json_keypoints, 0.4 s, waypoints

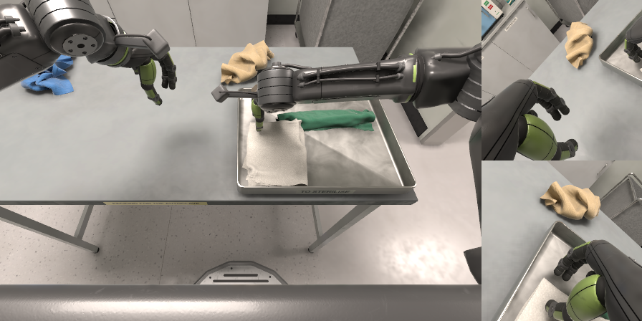R 515 -47 852, 1 0 -100, 100 0 1, 35, tips 15 21 125, 24 72 125, 7 72 126, -10 40 66, -21 39 60. L 482 168 979, 0 -1 -100, -97 26 0, 35, tips 15 -22 125, 24 -72 126, 6 -72 125, -10 -40 66, -22 -39 59. Base. Head 0 58. Camera 92 1 1325, 53 0 -85, 0 -100 0
{"right": {"points": [514.2, -46.5, 972.1, 487.7, -46.7, 851.8, 543.1, -46.7, 852.4], "thumb": [15.1, 21.4, 124.8], "index": [23.7, 71.6, 125.5], "middle": [6.7, 72.0, 125.5], "ring": [-9.9, 40.1, 65.7], "little": [-21.3, 39.2, 59.6]}, "left": {"points": [482.4, 168.6, 1098.8, 455.1, 175.0, 978.8, 508.7, 160.5, 978.7], "thumb": [15.2, -21.6, 124.6], "index": [23.5, -72.4, 125.9], "middle": [6.2, -71.9, 125.4], "ring": [-10.2, -40.5, 65.7], "little": [-21.7, -39.2, 59.5]}, "base": [0.0, 0.0, 0.000], "head": [0.000, 1.013]}

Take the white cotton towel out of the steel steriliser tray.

{"right": {"points": [514.1, -46.2, 964.0, 487.6, -46.3, 843.7, 543.1, -46.3, 844.3], "middle": [6.9, 72.5, 124.9], "ring": [-9.9, 40.0, 65.4], "little": [-21.2, 39.4, 60.0]}, "left": {"points": [482.6, 168.4, 1099.2, 455.4, 174.9, 979.3, 508.9, 160.4, 979.2], "thumb": [15.0, -21.8, 124.6], "index": [23.5, -72.2, 125.9], "middle": [6.2, -71.7, 125.3], "ring": [-10.3, -39.9, 66.1], "little": [-21.2, -39.8, 58.8]}}
